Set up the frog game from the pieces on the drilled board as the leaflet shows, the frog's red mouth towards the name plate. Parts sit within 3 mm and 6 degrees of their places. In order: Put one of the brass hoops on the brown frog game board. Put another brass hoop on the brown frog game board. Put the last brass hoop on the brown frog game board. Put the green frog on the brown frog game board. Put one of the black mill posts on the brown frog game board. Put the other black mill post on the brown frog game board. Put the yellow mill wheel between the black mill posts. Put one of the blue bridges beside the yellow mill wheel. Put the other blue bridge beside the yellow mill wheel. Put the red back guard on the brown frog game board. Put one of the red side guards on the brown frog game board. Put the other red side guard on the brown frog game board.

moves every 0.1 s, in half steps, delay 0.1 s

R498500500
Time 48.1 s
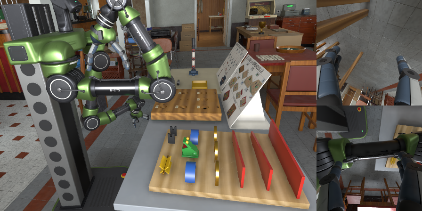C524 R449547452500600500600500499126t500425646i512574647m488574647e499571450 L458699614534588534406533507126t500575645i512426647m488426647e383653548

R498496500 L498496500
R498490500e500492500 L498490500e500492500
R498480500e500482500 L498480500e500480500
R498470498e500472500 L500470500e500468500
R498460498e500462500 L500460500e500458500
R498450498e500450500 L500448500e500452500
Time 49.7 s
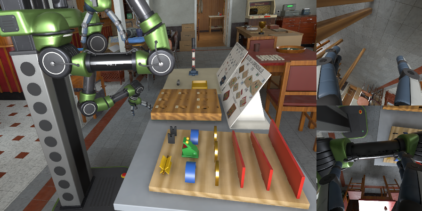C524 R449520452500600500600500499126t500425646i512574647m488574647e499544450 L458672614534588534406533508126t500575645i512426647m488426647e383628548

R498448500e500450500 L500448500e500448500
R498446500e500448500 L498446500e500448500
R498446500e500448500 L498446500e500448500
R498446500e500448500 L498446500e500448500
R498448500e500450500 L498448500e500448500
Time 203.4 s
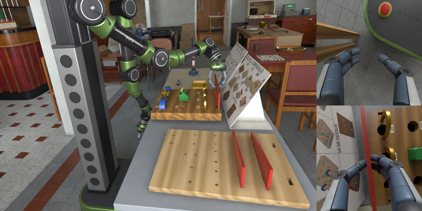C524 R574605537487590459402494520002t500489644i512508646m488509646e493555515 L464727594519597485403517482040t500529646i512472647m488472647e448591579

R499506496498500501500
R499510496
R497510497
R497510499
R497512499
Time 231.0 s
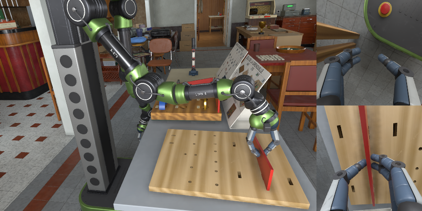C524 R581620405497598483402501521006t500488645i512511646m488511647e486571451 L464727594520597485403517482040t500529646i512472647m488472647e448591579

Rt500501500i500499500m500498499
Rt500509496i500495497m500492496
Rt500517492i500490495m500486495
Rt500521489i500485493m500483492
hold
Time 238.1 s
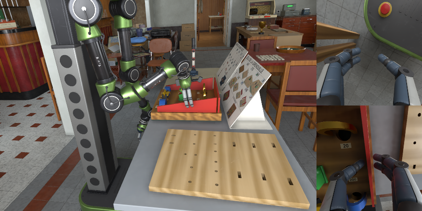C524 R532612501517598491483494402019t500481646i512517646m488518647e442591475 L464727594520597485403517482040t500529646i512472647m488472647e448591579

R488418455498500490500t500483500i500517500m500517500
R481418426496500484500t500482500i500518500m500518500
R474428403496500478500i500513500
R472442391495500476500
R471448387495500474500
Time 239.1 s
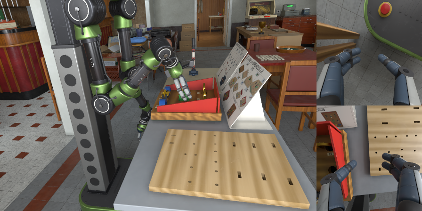C524 R526587469541590487482494402058t500462646i512537646m488537647e435591472 L464727594520597485403517482040t500529646i512472647m488472647e448591579

hold
hold
hold
R498498501
hold
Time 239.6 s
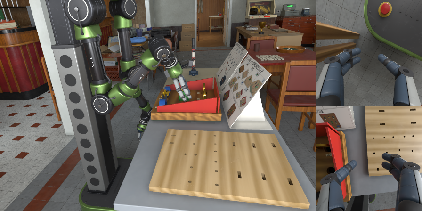C524 R525587468541590487482494402059t500462646i512537646m488537647e435591472 L464727594520597485403517482040t500529646i512472647m488472647e448591579

hold
hold
hold
hold
hold
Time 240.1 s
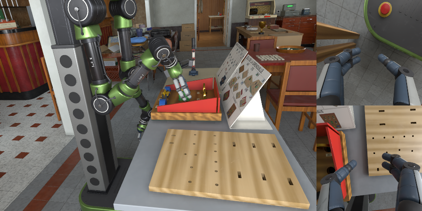C524 R525587468541590487482494402059t500462646i512537646m488537647e435591472 L464727594520597485403517482040t500529646i512472647m488472647e448591579

done
